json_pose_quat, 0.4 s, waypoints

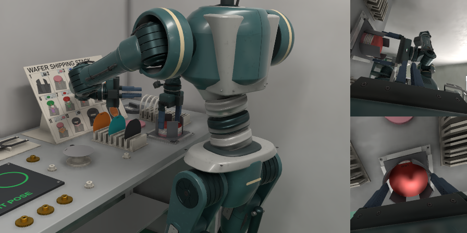R 390 -104 56, 4 2 -100, 34 -94 0, 110. L 460 -4 174, -57 -82 0, 0 0 100, 12. Base. Camera -782 848 533, 74 -61 -29, -63 -77 4
{"right": {"position": [0.390, -0.104, 0.056], "rotation": [0.004, -0.984, -0.174, -0.023], "gripper": 0.110}, "left": {"position": [0.460, -0.004, 0.174], "rotation": [0.676, 0.673, -0.213, -0.213], "gripper": 0.012}, "base": [0.000, 0.000, 0.000]}

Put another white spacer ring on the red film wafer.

{"right": {"position": [0.391, -0.104, 0.077], "rotation": [0.000, -0.985, -0.169, -0.018]}, "left": {"position": [0.455, 0.003, 0.174], "rotation": [0.660, 0.688, -0.231, -0.195]}, "base": [0.001, 0.000, 0.000]}
